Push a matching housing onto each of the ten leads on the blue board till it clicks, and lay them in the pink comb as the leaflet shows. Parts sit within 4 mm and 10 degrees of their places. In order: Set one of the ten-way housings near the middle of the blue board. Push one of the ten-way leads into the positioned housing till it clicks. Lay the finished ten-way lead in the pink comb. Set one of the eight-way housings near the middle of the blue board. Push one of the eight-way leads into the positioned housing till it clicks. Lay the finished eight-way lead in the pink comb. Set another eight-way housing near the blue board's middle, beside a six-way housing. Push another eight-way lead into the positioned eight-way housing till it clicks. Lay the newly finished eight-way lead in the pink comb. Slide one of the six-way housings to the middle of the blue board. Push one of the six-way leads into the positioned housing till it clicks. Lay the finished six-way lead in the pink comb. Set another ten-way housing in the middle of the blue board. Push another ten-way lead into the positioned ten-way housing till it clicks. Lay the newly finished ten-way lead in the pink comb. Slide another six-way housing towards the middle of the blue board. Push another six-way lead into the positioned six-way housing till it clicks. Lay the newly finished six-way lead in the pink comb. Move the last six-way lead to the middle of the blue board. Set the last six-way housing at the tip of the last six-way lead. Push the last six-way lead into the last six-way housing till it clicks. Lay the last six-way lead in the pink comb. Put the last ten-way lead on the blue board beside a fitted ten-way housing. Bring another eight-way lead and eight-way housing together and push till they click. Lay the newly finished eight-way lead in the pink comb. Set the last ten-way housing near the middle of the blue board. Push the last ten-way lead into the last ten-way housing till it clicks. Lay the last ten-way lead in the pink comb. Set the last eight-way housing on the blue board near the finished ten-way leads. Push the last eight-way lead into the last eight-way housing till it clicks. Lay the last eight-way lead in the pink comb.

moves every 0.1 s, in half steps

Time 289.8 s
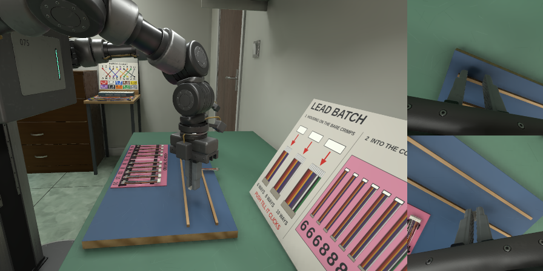C516 R492573385500600500585500448007e449475350 L494577479500600500530500405028e454483519

R446504546500392500500
R449510545500396500500
R459520538499416502500
R472524525499442502500e506518506
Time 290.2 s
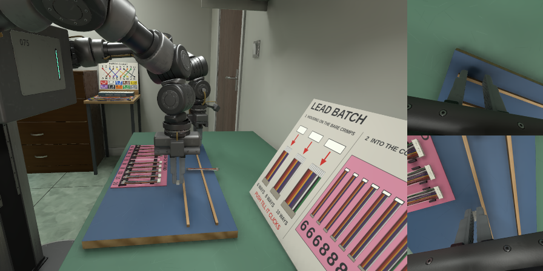C516 R483575393501600500599499514007e449473352 L494577479500600500530500405028e454483519

R485526512502468501500e506530499
R495524504
R500518500
R500510500500502500515
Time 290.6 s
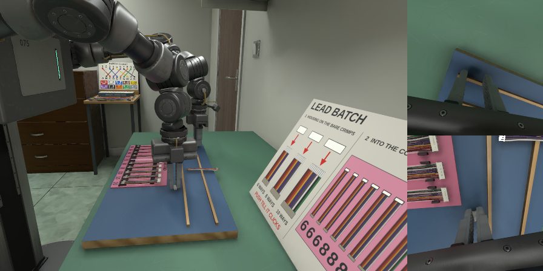C516 R481580395500600501596500528007e450477352 L494577479500600500530500405028e454483519

R500506500500500500508
R500502500500500500500
hold
hold
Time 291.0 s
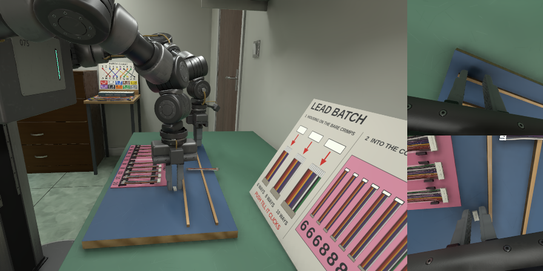C516 R481580395500600500596500528015e450478352 L494577479500600500530500405028e454483519

hold
R499498502
R499488502
R500476500500504500505
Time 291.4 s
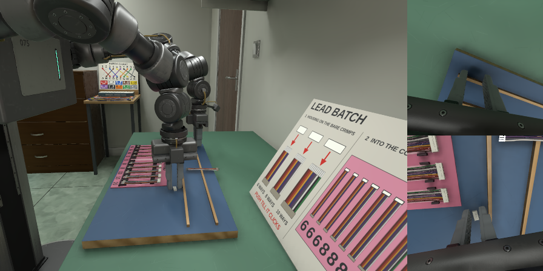C516 R481579395500600500596500528015e450477352 L494577479500600500530500405028e454483519

R501470503500518500500
R503470507500538500500
R506476513500568500500
R507482519500594500500
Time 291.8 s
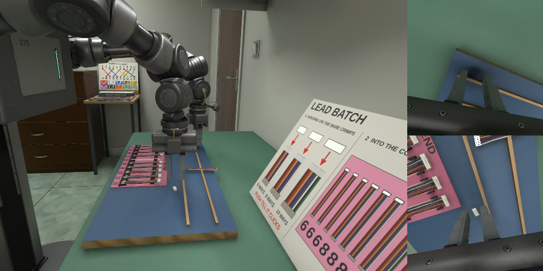C516 R481574396500600501600500503020e450475352 L494577479500600500530500405028e454483519

R507492522499608502500
R509496523500612500500
R509500523500614500500
R509500523500614500500
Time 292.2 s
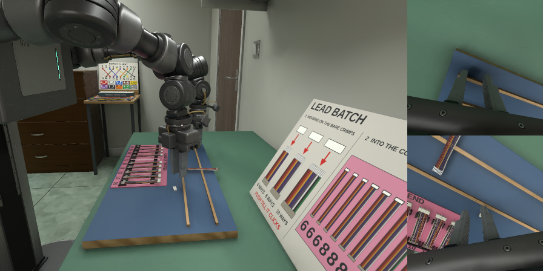C516 R483573401500600500569500428020e451480354 L494577479500600500530500405028e454483519

R507500522500614500500e506504523
R507500522500614500500e505498525
R507500522500610500500e504494527
R506500523500612500500e505504525
